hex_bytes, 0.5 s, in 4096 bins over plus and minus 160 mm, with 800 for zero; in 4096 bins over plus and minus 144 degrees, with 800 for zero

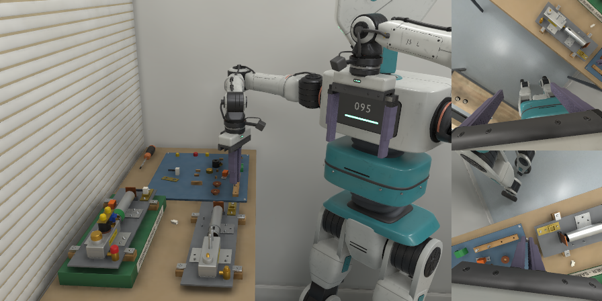R 27 579 1200, 0 100 1, -52 0 -86, 8. L 303 340 891, 0 100 0, -65 0 76, 128. Base. Camera 664, 0 37 93, 100 0 0

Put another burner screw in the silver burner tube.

9CBC31725800802515FFF800800800800800800000800800800
